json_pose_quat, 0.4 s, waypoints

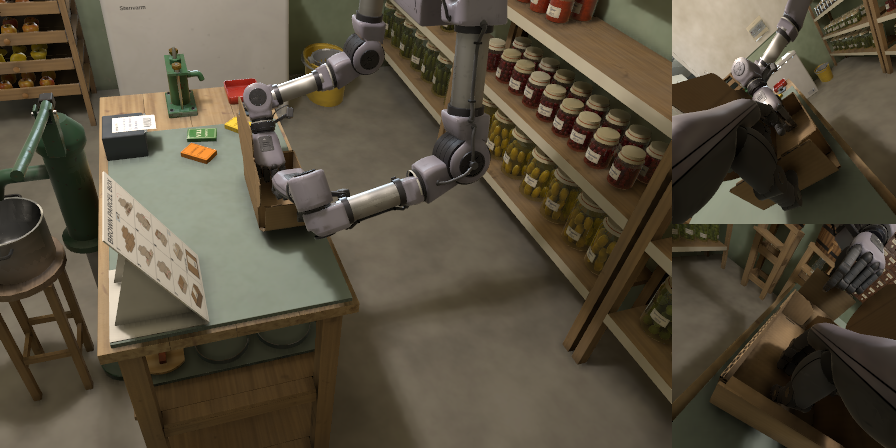R 333 -47 829, -3 -1 -100, -1 100 -1, 24, tips 15 29 124, 22 68 125, 5 67 124, -11 41 64, -27 38 58. L 328 141 905, 0 -27 -96, -1 96 -27, 34, tips 15 -13 111, 24 -80 112, 5 -44 74, -11 -40 66, -27 -38 60. Base. Camera 589 1114 1726, -26 -71 -66, -95 30 6
{"right": {"position": [0.333, -0.047, 0.829], "rotation": [0.014, 0.005, -1.000, 0.003], "gripper": 0.024, "thumb": [0.015, 0.029, 0.124], "index": [0.022, 0.068, 0.125], "middle": [0.005, 0.067, 0.124], "ring": [-0.011, 0.041, 0.064], "little": [-0.027, 0.038, 0.058]}, "left": {"position": [0.328, 0.141, 0.905], "rotation": [0.001, -0.007, 0.991, -0.135], "gripper": 0.034, "thumb": [0.015, -0.013, 0.111], "index": [0.024, -0.080, 0.112], "middle": [0.005, -0.044, 0.074], "ring": [-0.011, -0.040, 0.066], "little": [-0.027, -0.038, 0.060]}, "base": [0.000, 0.000, 0.000]}

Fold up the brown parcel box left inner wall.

{"right": {"position": [0.329, -0.052, 0.818], "rotation": [0.015, 0.006, -1.000, 0.013], "gripper": 0.031, "thumb": [0.015, 0.024, 0.125], "index": [0.022, 0.070, 0.126], "middle": [0.005, 0.070, 0.125], "ring": [-0.011, 0.041, 0.063]}, "left": {"position": [0.326, 0.092, 0.928], "rotation": [0.001, -0.007, 0.991, -0.136], "gripper": 0.030, "thumb": [0.016, -0.016, 0.111], "index": [0.024, -0.077, 0.111], "middle": [0.005, -0.044, 0.073]}}
